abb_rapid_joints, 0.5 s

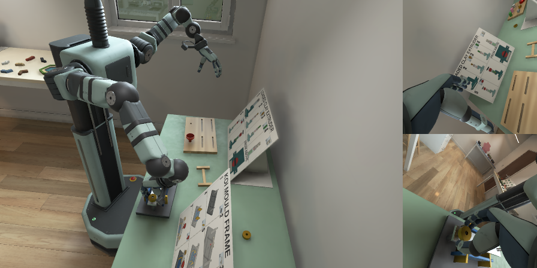R joints 104 4 -22 60 -60 -75 -138, 466 -282 88, 0 1 -100, -100 6 0, 34, tips 13 16 104, 20 62 105, 5 63 106, -9 34 56. L joints 167 69 48 135 77 -6 -28, 400 298 330, 0 0 -100, -100 0 0, 81, tips 13 10 103, 18 -89 104, 3 -89 105, -11 -90 102. Torso joints 764. Base. Camera 826 -723 792, -32 73 -60, 90 43 6
T_ROB_R: MoveAbsJ [103.8,4.4,-22.0,60.0,-60.3,-74.9,-138.1], vmax, fine, tool0;
T_ROB_R: g_MoveTo 34.4;
T_ROB_R: Set_thumb [12.8,15.7,104.3];
T_ROB_R: Set_index [20.3,62.3,105.0];
T_ROB_R: Set_middle [5.3,63.0,105.6];
T_ROB_R: Set_ring [-8.8,34.0,55.5];
T_ROB_L: MoveAbsJ [166.9,68.7,47.8,134.7,77.5,-6.4,-28.5], vmax, fine, tool0;
T_ROB_L: g_MoveTo 80.6;
T_ROB_L: Set_thumb [12.6,10.3,103.3];
T_ROB_L: Set_index [17.7,-89.0,104.3];
T_ROB_L: Set_middle [3.3,-89.5,105.3];
T_ROB_L: Set_ring [-10.6,-90.1,102.1];
Set_torso [764.4];
Set_base [0.0,0.0,0.0];

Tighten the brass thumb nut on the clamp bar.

T_ROB_R: MoveAbsJ [103.9,4.1,-22.3,60.6,-60.5,-74.3,-138.0], vmax, fine, tool0;
T_ROB_R: g_MoveTo 34.0;
T_ROB_R: Set_thumb [12.7,15.7,104.3];
T_ROB_R: Set_index [20.3,62.1,105.0];
T_ROB_R: Set_middle [5.3,62.0,104.6];
T_ROB_R: Set_ring [-8.8,34.0,55.6];
Set_base [0.1,-0.1,0.0];
